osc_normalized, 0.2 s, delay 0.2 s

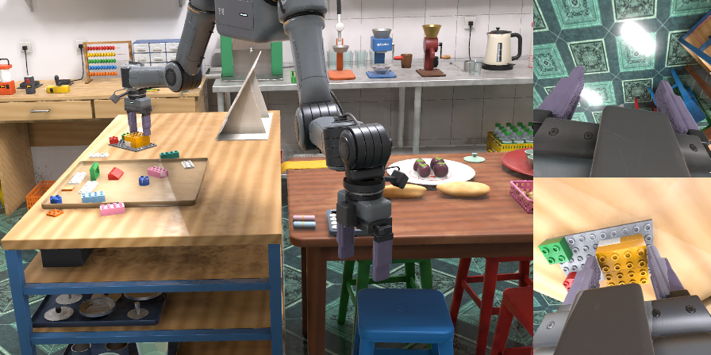R 138 -736 907, 0 0 -100, -37 93 0, 64. L 203 737 1000, 0 0 -100, 0 -100 0, 94. Base. Camera 852 1653 1527, -43 -85 -31, -89 46 -3

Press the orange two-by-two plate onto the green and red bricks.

[0.092, 0.120, 0.066, 0.002, 0.001, 0.027, 0.24, 0.000, 0.000, 0.000, 0.000, 0.000, 0.000, -1.00, 0.000, 0.000, 0.000]
